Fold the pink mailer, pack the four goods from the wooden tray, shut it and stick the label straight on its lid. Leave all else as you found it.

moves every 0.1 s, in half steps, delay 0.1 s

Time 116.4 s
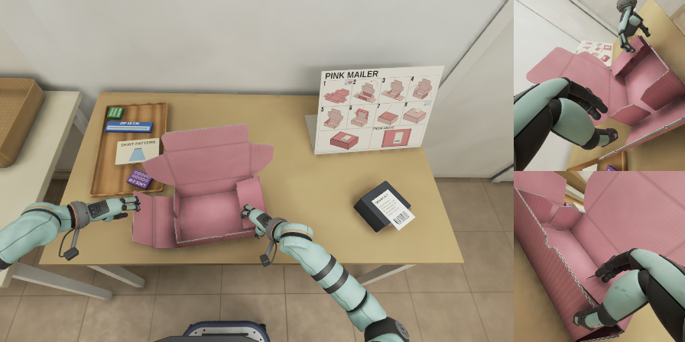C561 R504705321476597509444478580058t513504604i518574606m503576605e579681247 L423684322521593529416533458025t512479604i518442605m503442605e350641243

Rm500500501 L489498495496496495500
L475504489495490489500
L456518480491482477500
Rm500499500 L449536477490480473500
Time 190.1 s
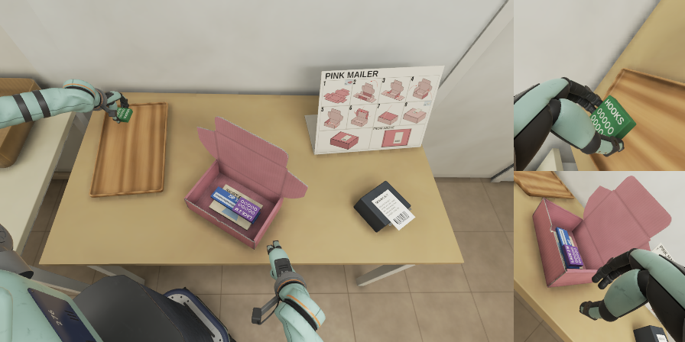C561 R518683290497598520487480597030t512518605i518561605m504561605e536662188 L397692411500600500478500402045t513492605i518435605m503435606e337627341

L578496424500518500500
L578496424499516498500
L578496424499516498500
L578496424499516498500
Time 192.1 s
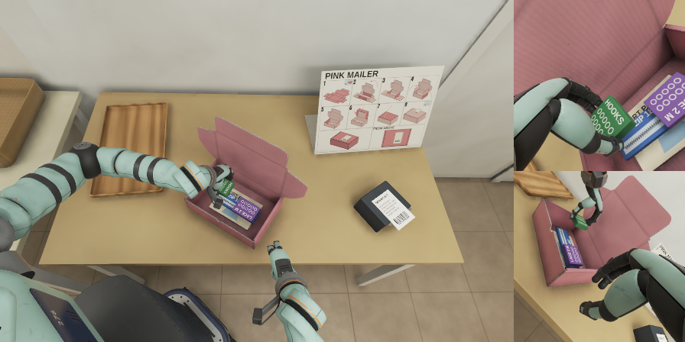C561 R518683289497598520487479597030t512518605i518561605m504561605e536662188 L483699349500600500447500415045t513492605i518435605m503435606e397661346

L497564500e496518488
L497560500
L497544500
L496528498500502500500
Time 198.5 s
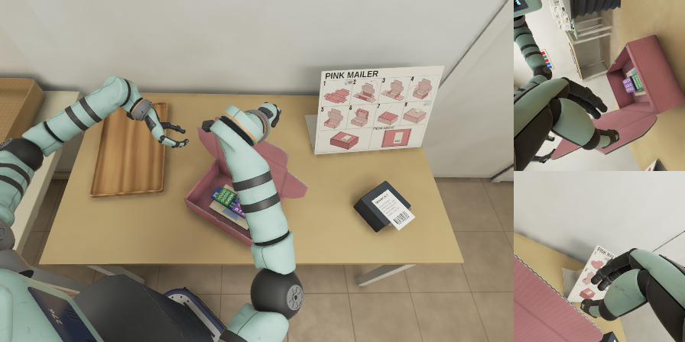C561 R511636357513597521551475582024t513521604i518558605m504558605e514633265 L452674378580557518478500597028t513481605i518441605m503440606e360655346

hold
hold
hold
R497512492503500498500e510506493 L500496497
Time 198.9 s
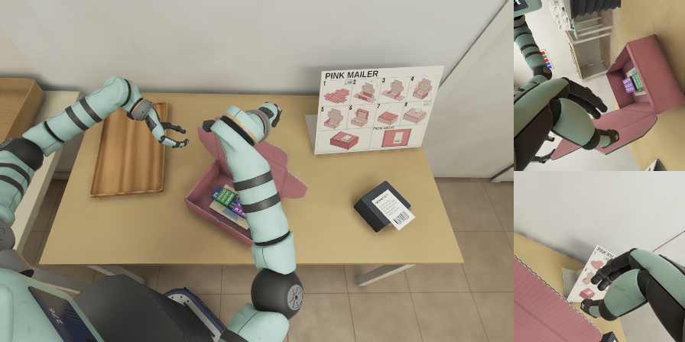C561 R512636357513597521551475582024t513521604i518558605m504558605e514633265 L452674377580557518478500597028t513481605i518441605m503440606e359655346

R496526491505500496500t500506499i500496499m500498500e512518486
R497530490506500498500t500501500i500498500e509526486
R496530488506500498500t500504499i500497499
R496532488505500496500t501512497i499492498m500496499
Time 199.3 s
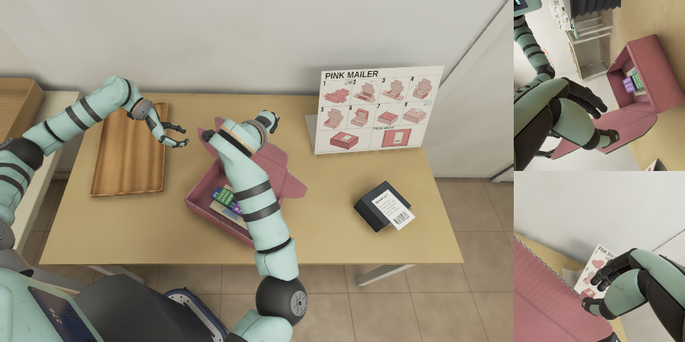C561 R511643355516596525551470581019t513524604i518555605m504556605e517639262 L453674377580557518478500597028t513481605i518441605m503440606e360655346

R496528488505500496500t500501500i500499500m500499500
R497516492t500506499i500496499m500497499
Rt499493502i500505502m500501501
hold
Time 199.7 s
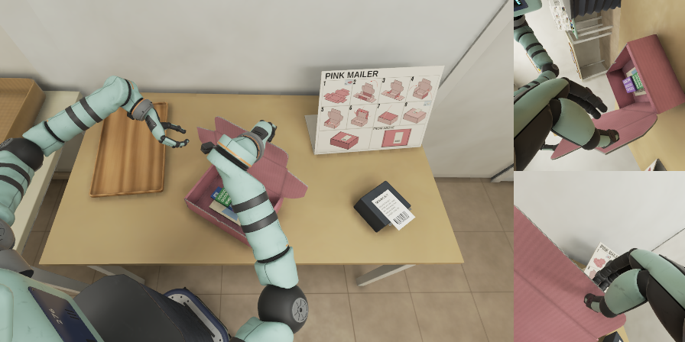C561 R510647355517595527550468580011t513529603i518552604m504554605e517642260 L452674377580557518478500597028t513481605i518441605m503440606e360655346

Rt499497502i500501501m500499501
Rt500503501i500495500m500495500
Rt500505500
Rt500506500i500494500m500494500
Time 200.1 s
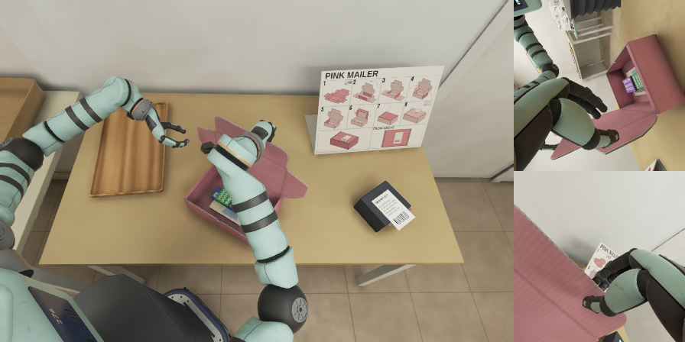C561 R510647355517595527550468580011t513528605i517551605m504551605e517642260 L452674377580557518478500597028t513481605i518441605m503440606e360655346

Rt500506500i500494500m500495500
Rt500505500i500494500m500495500
Rt500505500i500494500m500494500
Rt500505498i500496498m500498499
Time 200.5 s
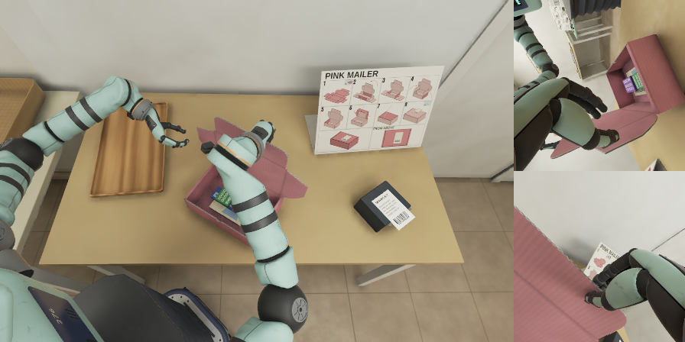C561 R510647355517595527550468580001t513532605i518546606m504546606e517642260 L452674377580557518478500597028t513481605i518441605m503440606e360655346

Rt502514494i499491496m500496497
Rt503523489i499487493m500494496
R499498496502500499500t503524489i499485493m500493496
R500498493506500495500t503523489m501492496
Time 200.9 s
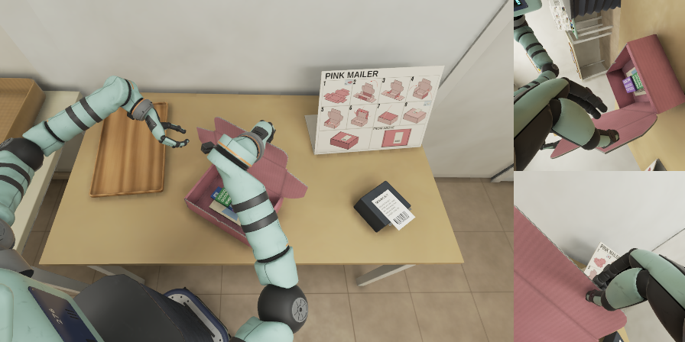C561 R510647355517595527550468580000t513535604i518545605m503545605e517643260 L452674378580557518478500597028t513481605i518441605m503440606e360655346

R497500490514500492500i499484493
R497502490516500491500i499484492
R495504489517500490500
R491506484522500486500
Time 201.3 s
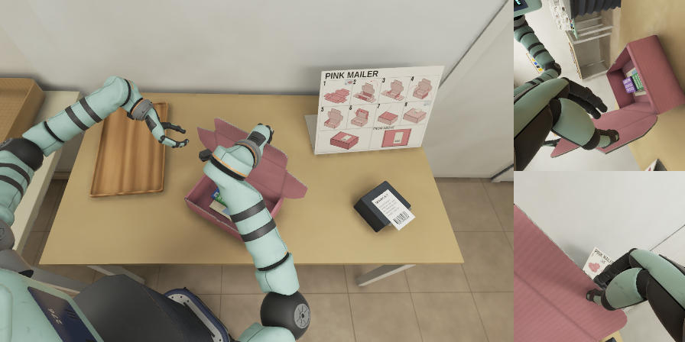C561 R510647353524590538548455576000t513535604i519545605m504546605e519647256 L452674377580557518478500597028t513481605i518441605m503440606e360655346

R485508476529500482500
R482512471530500481500
R481518467530500481500t502521490e513538463
R480524465530498481500
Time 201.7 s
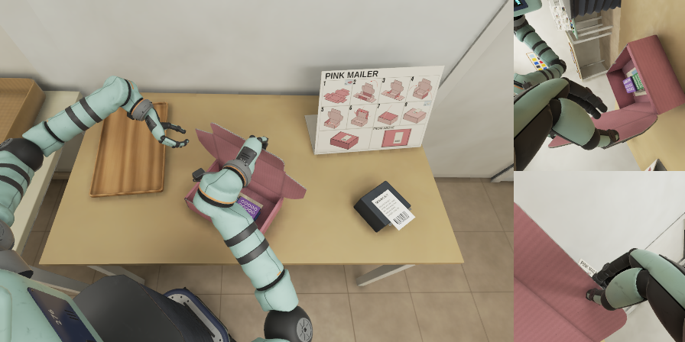C561 R507648348536575556540433563000t514536604i520546606m505546606e522655249 L452674377580557518478500597028t513481605i518441605m503440606e360655346

R479530468530498481500
R482538471529500482500t502519491i496481491m499490494
R484544474529500482500t502520490i496482492m499490495
R489550481529500482500e498532470
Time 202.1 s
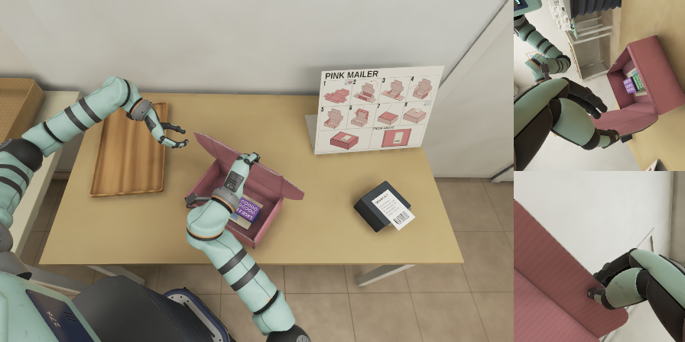C561 R502653341545554571529416545000t513538603i520547606m502548606e522664242 L452674377580557518478500597028t513481605i518441605m503440606e360655346

R495554486527500483500e495528476
R496554491527500483500e489528481
R497552492529500482500e482526488
R499550496530500481500t503522489i496483492m502491496e478524496
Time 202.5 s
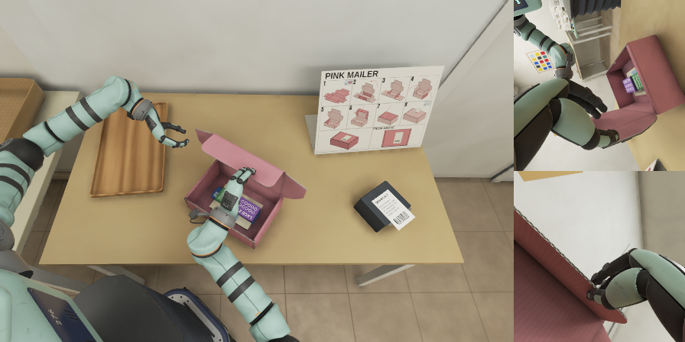C561 R501663339551530581516405525000t513535604i520546606m502547605e520670237 L452674378580557518478500597028t513481605i518441605m503440606e360655346

R502546499529500482500e475522503
R501530502517498490500
R501514502i496484493m500491496
hold
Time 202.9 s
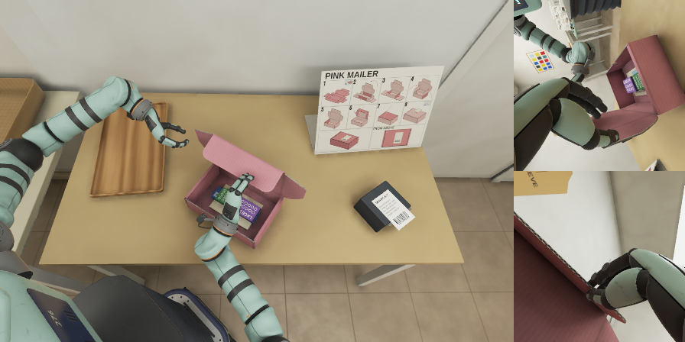C561 R501668339553512584507401510000t514535604i519546606m504548606e516673238 L452674377580557518478500597028t513481605i518441605m503440606e360655346

R500506500
R502504499495500504500t502517492i500487495m501492497
R501492494487500509500t502506498i501495498m501497499
R500478490476500515500t501499500i501500500m501500500
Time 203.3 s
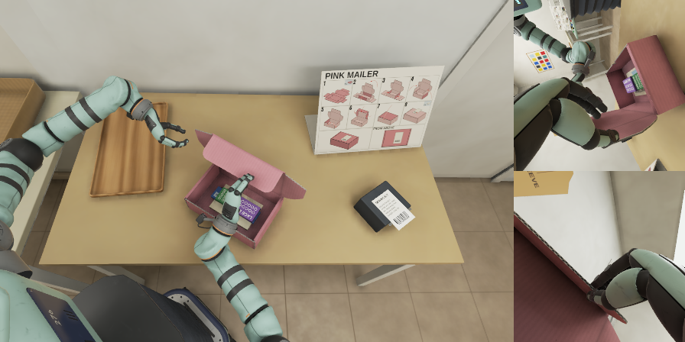C561 R501668339552517584509401514001t512535604i517547606m503549606e517673237 L452674377580557518478500597028t513481605i518441605m503440606e360655346

R499470488473500517500t501499500i501501500m500501500
R497466490473500517500
R497464492474500516500m500501500
R498462494476500515500t500496500i500503499m500504499e507484510
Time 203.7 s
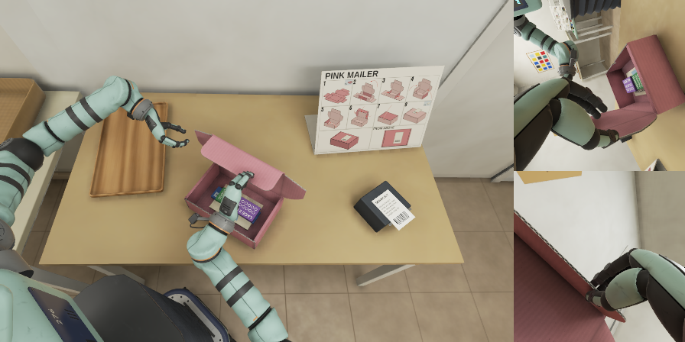C561 R500662337549539578521408533004t513534604i518550606m503550606e520671236 L452674377580557518478500597028t513481605i518441605m503440606e360655346

R499462496478500514500t500489500i499510499m500509499e505482514
R497462492478500514500t500496500i500503499m500501499e502486513
R487462465474496512500t500494500i500504499m500504500e504496502
R484468440467492509500t500492500i500504500m500506500e511500487
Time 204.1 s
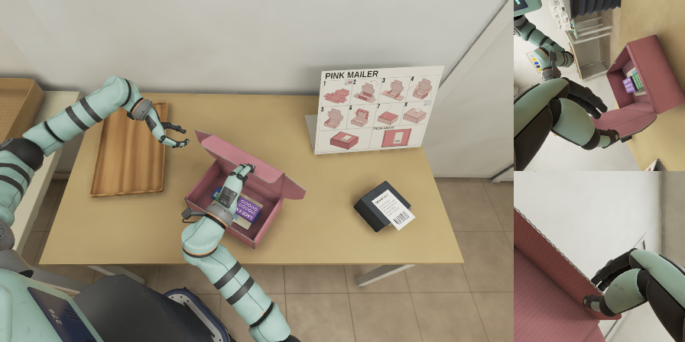C561 R499655334543558569529419550015t513527604i518555605m503555605e521668237 L452674378580557518478500597028t513481605i518441605m503440606e360655346

R505484445460482502500m500506500e537476476
R529498462451470493500m500502500
R542508470447464491500
R545512473445464493500
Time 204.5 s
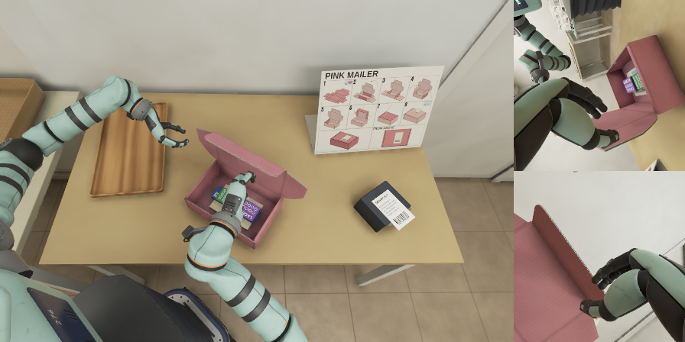C561 R503655324533579552514441580028t513519604i517560605m503560605e533658230 L452674377580557518478500597028t513481605i518441605m503440606e360655346

R545512473445464493500
R543510474445464493500
R543510474445464493500
R542512472445464493500
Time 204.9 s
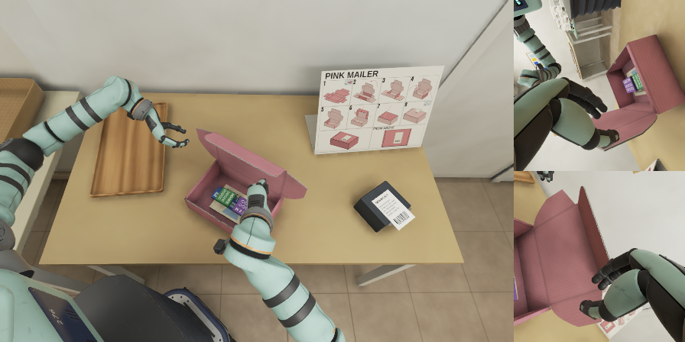C561 R512658318528593524486479597028t513519604i517560605m503559605e543639225 L452674377580557518478500597028t513481605i518441605m503440606e360655346

R542514472445464493500
R543514474445464493500
R541514478445464493500
R537516483448464493500
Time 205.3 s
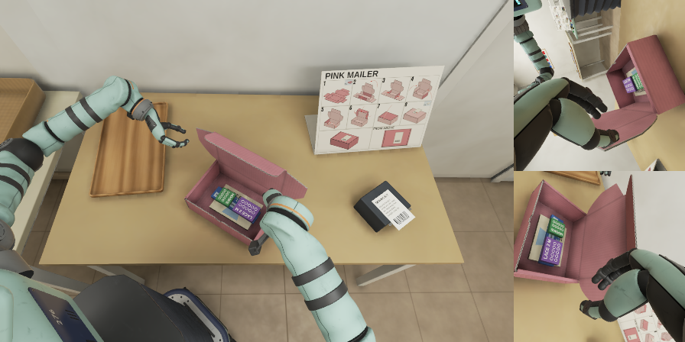C561 R522662312532595493460520589028t513519604i517560605m503559605e544627228 L453674377580557518478500597028t513481605i518441605m503440606e360655346

R532516489458462493500
R528514495474458494500
R522512496502454496500
R516512496528452502500
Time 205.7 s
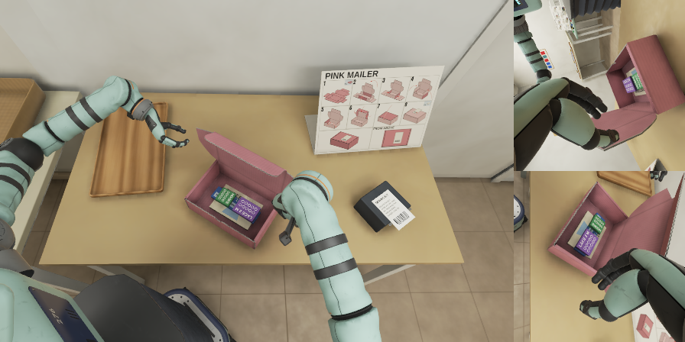C561 R529666311540591488436537567028t513519604i517560605m503559605e542627232 L452674378580557518478500597028t513481605i518441605m503440606e360655346

R516510496539450506500
R518510497541448505500
R517512503541448505500
R516512508541448505500e487570475
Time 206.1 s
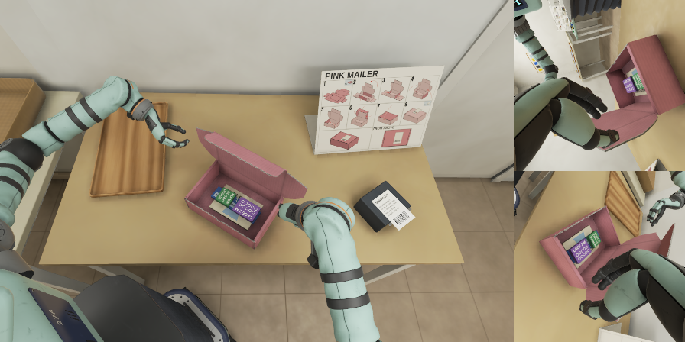C561 R532669313532590530412516545028t513519604i517560605m503559605e543641221 L453674377580557518478500597028t513481605i518441605m503440606e360655346

R517514510541448505500
R518516512539450506500
R518516512539450506500
R517514513541448505500
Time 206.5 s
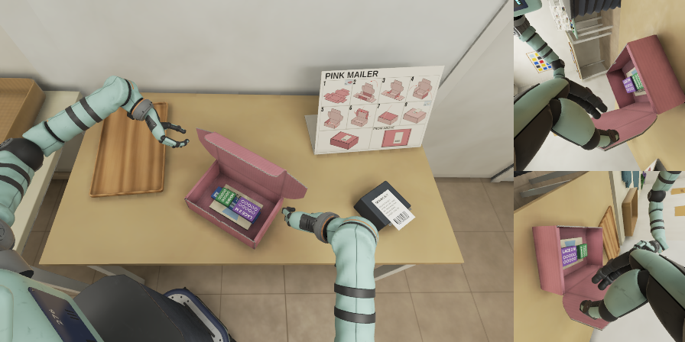C561 R536672317508577564401502511028t513519604i517560605m503559605e539653221 L453674377580557518478500597028t513481605i518441605m503440606e360655346

R517514513541448505500
R517514513538452505500
R509508509524470502500
hold
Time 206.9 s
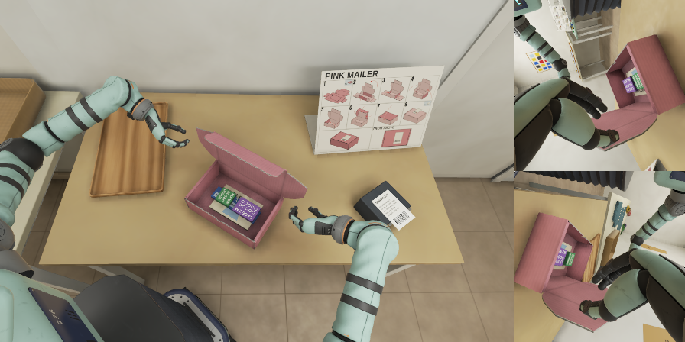C561 R538675320481558580403499478028t513519604i517560605m503559605e535655229 L453674378580557518478500597028t513481605i518441605m503440606e360655346

hold
hold
hold
hold
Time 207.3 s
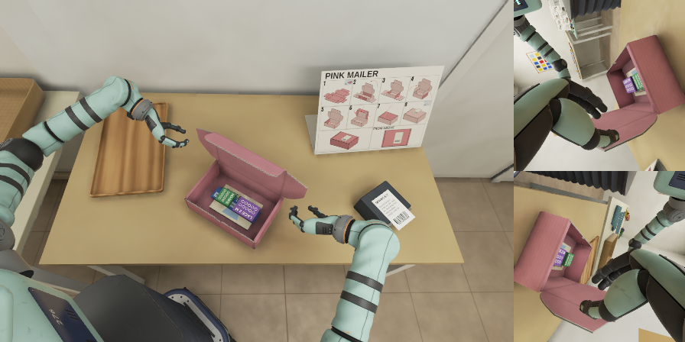C561 R538675320481558580403500477028t513519604i517560605m503559605e535655229 L452674377580557518478500597028t513481605i518441605m503440606e360655346

R500498497502500499500 Le512512499
Le523534491
R500496497 Le534548485
Le540550484
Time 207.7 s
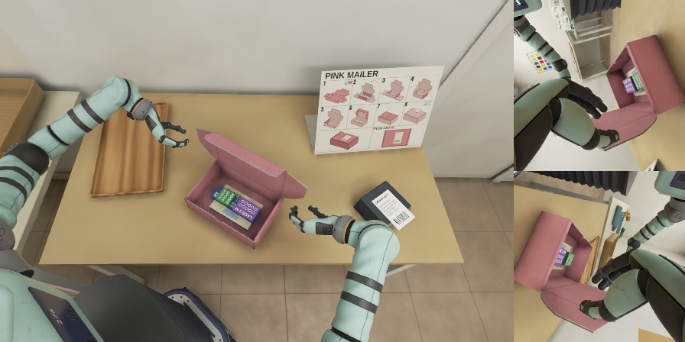C561 R538675320482557580403500477028t513519604i517560605m503559605e535655229 L452674377580557518478500598028t513481605i518441605m503440606e363661344

Le540544484
hold
hold
hold
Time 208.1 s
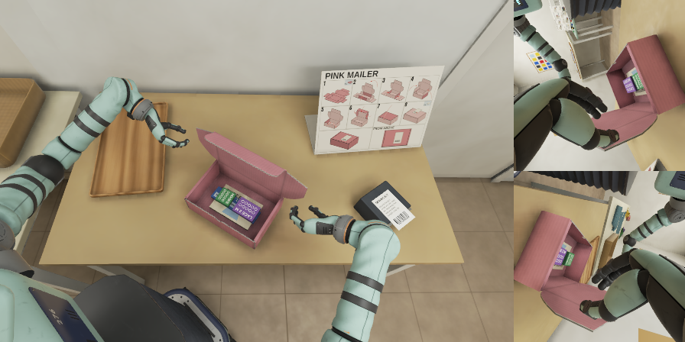C561 R538675320482557580403500477028t513519604i517560605m503559605e535655229 L453674377580557518478500597028t513481605i518441605m503440606e368667341

R504496512 L509496506
R510496527 L519496513
R513496535 L523498518
R513496535 L523498518
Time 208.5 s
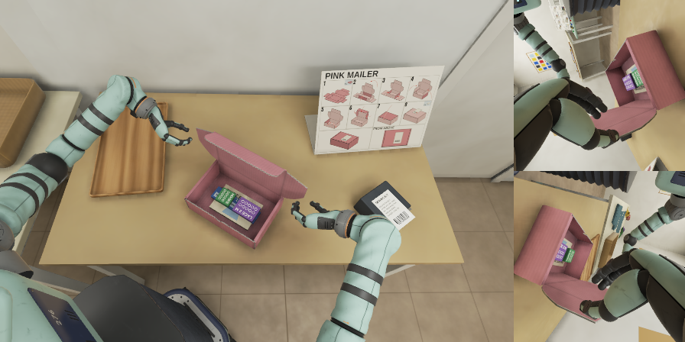C561 R540674326481557580403500477028t513519604i517560605m503559605e533651237 L456674380580557518478500598028t513481605i518441605m503440606e372665343

R515494534 L523496515500500500500
R509492530 L523496511
R491494521 L523496498
R474496516 L527496483
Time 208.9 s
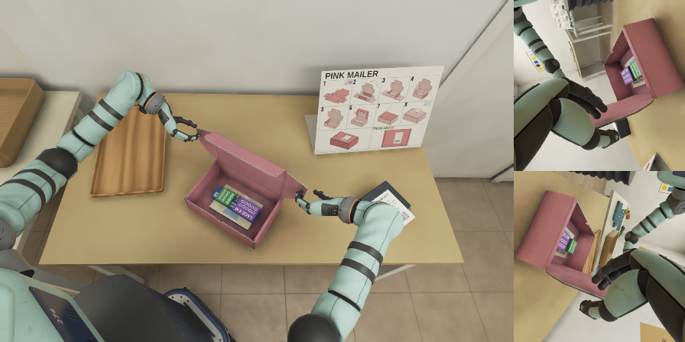C561 R541674333481557580403500477028t513519604i517560605m503559605e530644247 L461674383580557518478500598028t513481605i518441605m503440606e377664345

R468496513 L530494476
R467496509t500502500i500497500m500497500 L526494474t500497500i500503500m500504500
R473498497t500504500i500495500m500495500 L512498476t500496499m500502499
R481498484t500504500 L498498477t501487497i499508498m500505498
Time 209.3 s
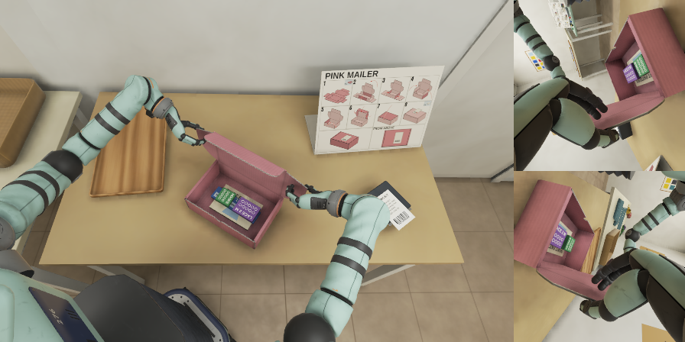C561 R535674336482557580403500477024t513520604i517557606m503557605e529648245 L466674378580557518478500598025t513480605i518443605m503443606e379666344

R485496479i500498499m500500499 L492496476t502478493i499514496m500507497
R483496480t500510498i500494498m500499499 L492496476t502478492i499514495m500507497
R483498483t501519494i500489496m500496498 L495496479t502481492i500512495m501509497
R485498486t503526489i500484494m500492497 L496498481t501486494m501510496
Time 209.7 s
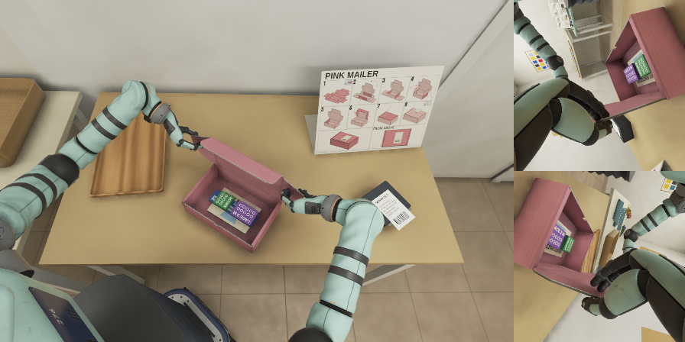C561 R532674332482557580403500478010t513529603i517550603m503555604e531653239 L465674374580557518478500598004t514466601i517453602m503445604e376668342

R486498488t502515494i500491497 L497498482t501484493i500510496m500512496
R487498489t501514494i499492497m500489496 L498498484t501483492i499510496m500511496
R491496494t502516493i499491496m501489496 Lt502481492
R495496496 Lt502482492i499507497m500509497
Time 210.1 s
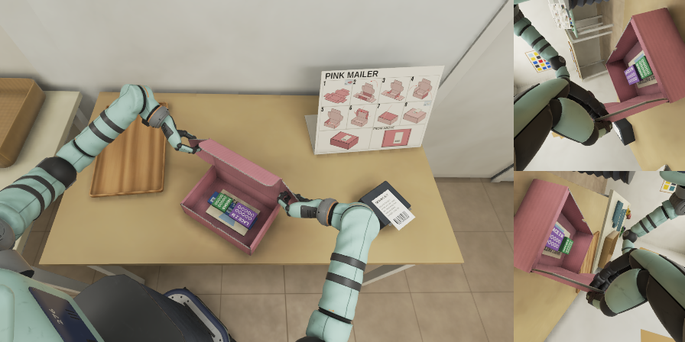C561 R530674330482557580403500477002t513533602i517544602m503551603e531655237 L464674371580557518478500598001t513467602i517456602m504450603e375669341

Rt502518492i500491497m501491497 Lt502486494i500506498m500507498
Rt502519492 Lt503484494i501507498
Rt503520490i499491496m499492497 Lt503481491i501510496m500508497
R496498498500504500500t503522489i499489495m499490496 L503498493500498500500t503479490i500510495m500508496
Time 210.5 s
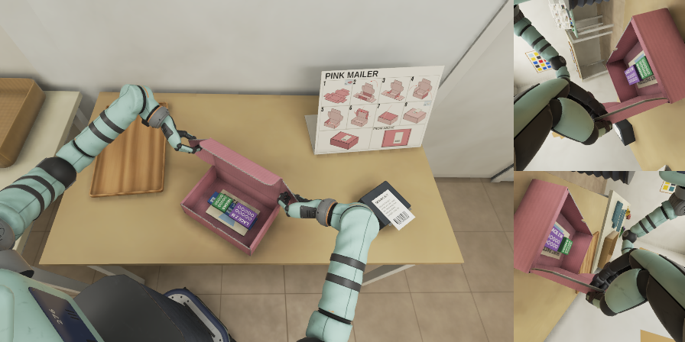C561 R529674330481557580403500477001t513533602i518543602m504549604e531655237 L464674371580557518478500598000t513467602i518457602m504451604e375669341

R486500498500516500500t503522490 L504500482500484500500t504477489i499512495m500510496
R474500494500530500500e504532458 L509500471500470500500
R465500496500534500500t504523489e502536452 L513500466500466500500e490538465
R464502499500536500500t504525488i495493497m501494498 L515502467500466500500t503475488i495508496e495538466
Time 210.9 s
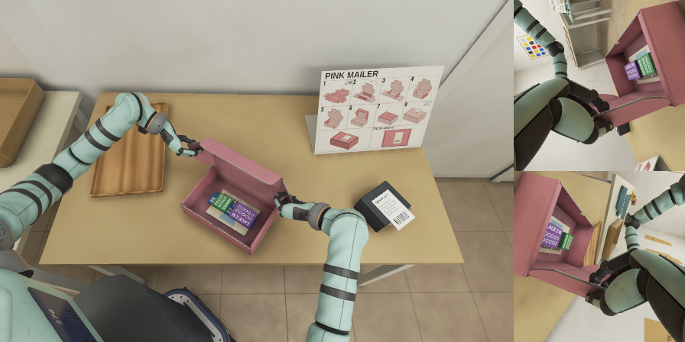C561 R525674329497558582400501496000t514532603i522540602m503544602e532661228 L465674367575557532461500592000t514468603i522459602m503456603e371674336

R465502503501536502500 L521504470500464500500i494509495m501504498e499534468
R466504507501534502500i496489494m501498499 L525504472500464500500i495511494m501503499e505530469
R465504510500534500500t503522489i499486492m500497498 L523506474500466500500t503477488i498515492e511530470
R467504506502532499500 L519504472499468498500
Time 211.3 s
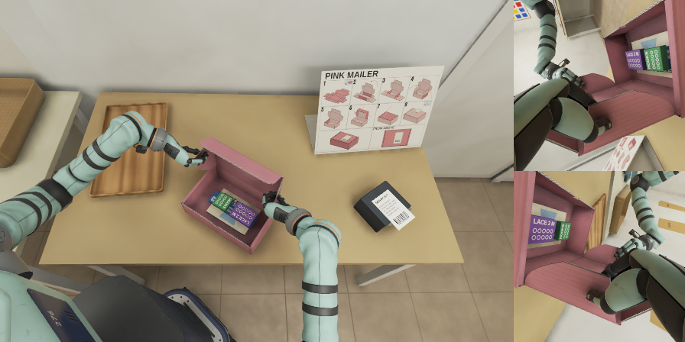C561 R519675330519558579403501522000t513535602i517545604m504544603e531666222 L469675362564558551438499578000t513465602i518455604m504456603e371681330

R469514488504520499500i499483491 L503516466502480496500t503479489i499517491
R472526471507506500500 L488528462505492494500
R473536465510500497500 L480536462507498493500
R477542468512500496500 L480542465507502493500
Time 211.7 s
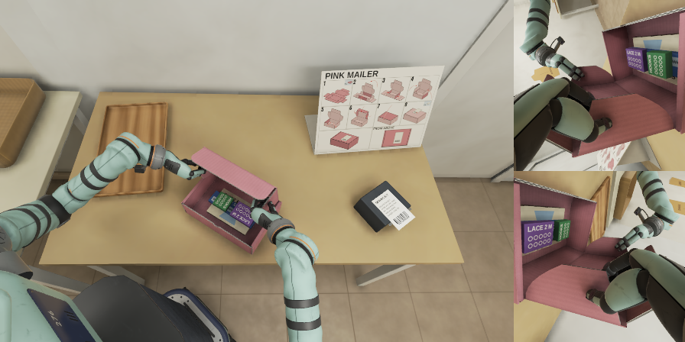C561 R513679325527553581405500531000t514535602i518546604m503544602e527674215 L467679354561553559430500572000t514464602i516454604m504456603e367688319

R479546471510498497500t502520490i498482490m501499500 L481546470507502493500t503480490i500519490m500502499
R484550474509496496500 L484548474509502491500e476524433
R488552477509496496500 L485552479509504491500e477518438
R491552477512494496500 L483552483507508493500e474510450
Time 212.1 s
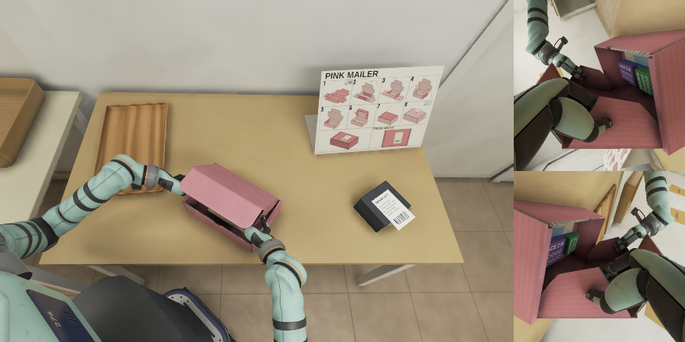C561 R510689319527545585405500530000t514535602i517546604m504544603e521681205 L463689348566545561432500573000t515464602i518454604m504456603e361693305

R495554479512490496500 L483554487507512493500e474504464
R498552484510488497500 L486552491507512493500t501481491i499519489
R501532492506492498500 L492532496
R500512497t502518491i499481489m500497499 L496512498502502499500
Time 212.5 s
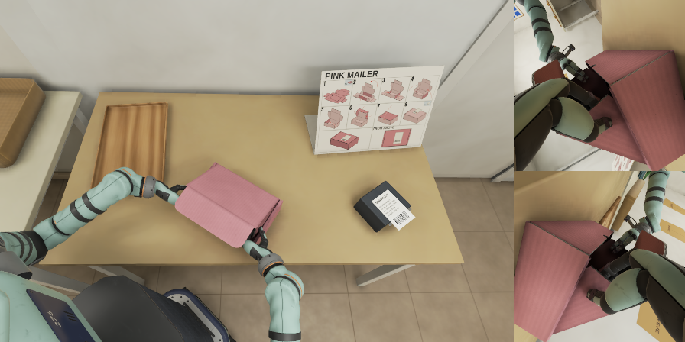C561 R509699315522537590403500523000t514536602i517546604m504545603e517685200 L460699346572538558437500578000t514464602i517454604m504455603e357693299

L499502498
hold
Lt501486494i500515493
Lt500495498i500505498m500501500
L500496500t500501500i500499500m500499500
Lt500501500i500499500m500499500
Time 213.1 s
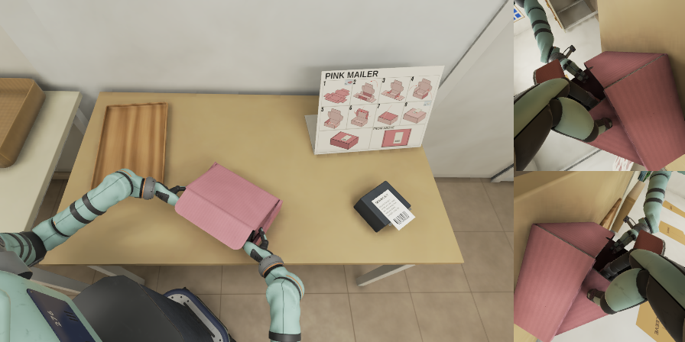C561 R509699315522537590403500523000t513536602i517545604m504545604e516685200 L460699346572538558437500578000t514465602i517453605m504454604e357693299

L500496500t500501500i500498500m500498500
Rt503517492i499480488 L499494498t500502500i500498500m500497500
L496494495t500505500i500495500m500495500
L486494478t499508501m500494501
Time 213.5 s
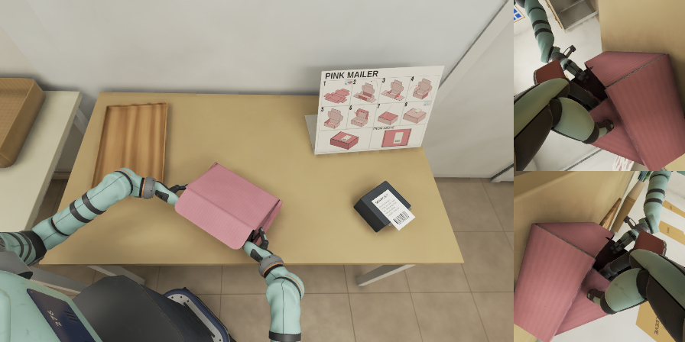C561 R509699315522537590403500523000t513536602i517545604m504545604e516685200 L459699346572538558437500578006t514469603i517450605m504451604e356693299

L475494459t498508501i501496500m500495501
R499500498 L467496450t498507501
L463496455500504500500t499502501i501498501m500498501e461492464
L447496484500524500500e444468518
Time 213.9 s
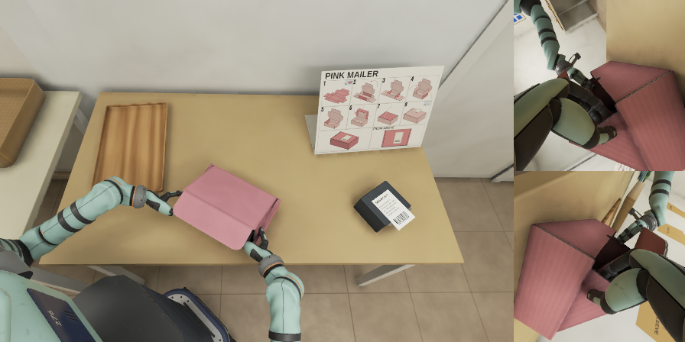C561 R509699315521537590403500523000t513535602i517545604m504545604e517685200 L453698337573538558438500578019t513477604i518446605m504446605e349692291

L431494517498544501500t500502500i500496500m500495500e435444571
L432484539493542507500t500509500i500491500m500490500
L445472547486528515500t500514500i500486500m500486500
L469460549477506529500t500517500i500483500m500484500
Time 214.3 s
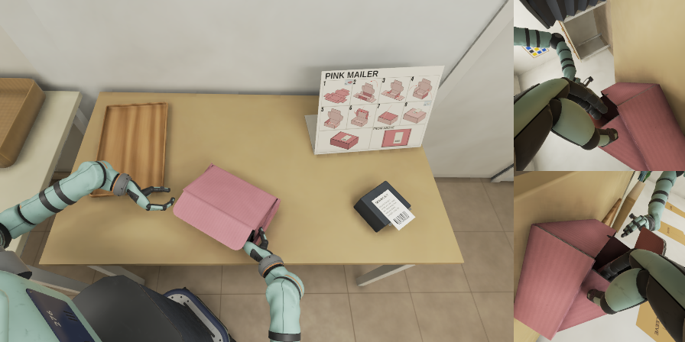C561 R509699316522537590403500523000t513535602i517545604m504545604e516685200 L439696342583545534461502592035t513484604i518437605m504437605e337679308

L492450550470486541500t500518500i500482500m500483500
L507448547467478546500t500518500i500482500m500482500
Ri499479487 L512450543467476546500t500513500i500490500m500487500
L520458538470470544500t500508499i500494499
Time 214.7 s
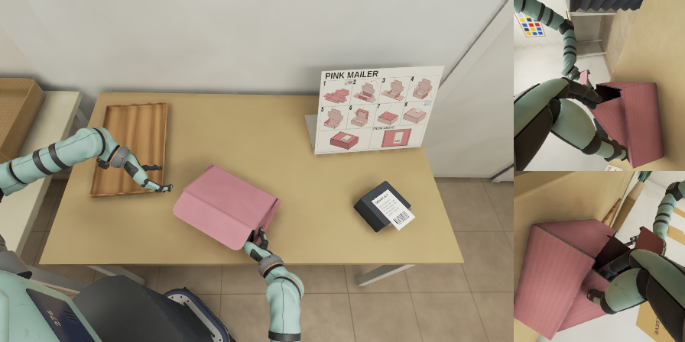C561 R509699316521537590403500523000t513535602i517545604m504545604e516685200 L439687353558577528447508585078t512505605i518414605m503416606e338659331

Rt503516493 L530464528476462542500
L543472518481454538500t500501500m500499500
L550478511486450535500
L556482506490450534500
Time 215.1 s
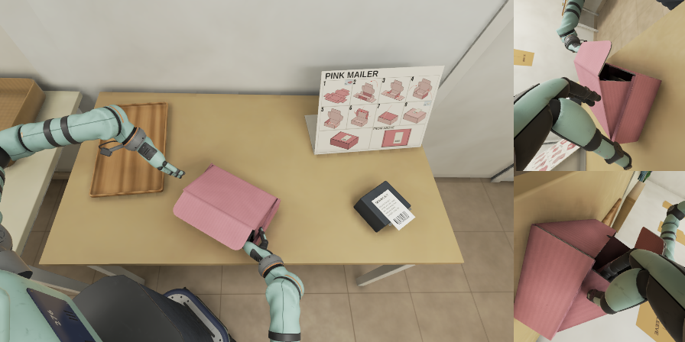C561 R509699316521537590403500523000t513535602i517545604m504545604e516685200 L446682358522593528421500562081t512508604i518415606m503413605e350645345

L562484504490448534500
L565486505490446534500
L565486505490448534500
L562486504490448534500
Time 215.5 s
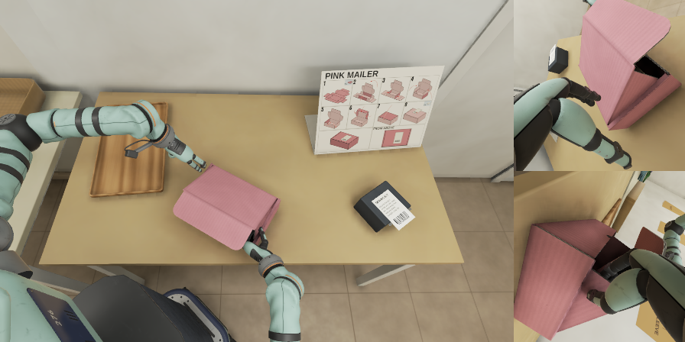C561 R509699316521537590403500523000t513535602i517545604m504545604e516685200 L459680360485596523406479528081t512508604i518415606m503413605e372639355

L562488504489448533500
L563496506491452531500
L566508506493458527500
L576526507496474515500
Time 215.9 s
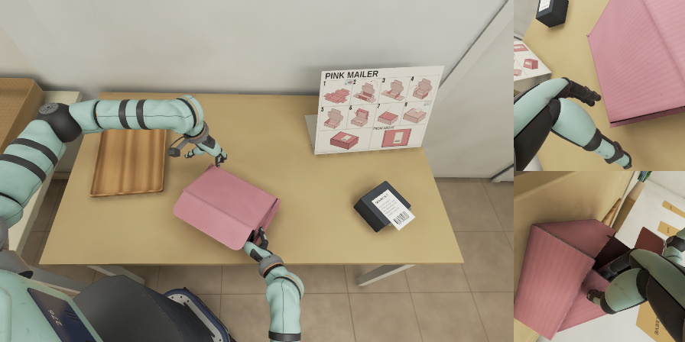C561 R509699316521537590403500523000t513535602i517545604m504545604e516685200 L472680361456590505410457496081t512508604i518415606m503413605e398633356

L583542506
L586554507
L580556504
Rt504516493 L546548499
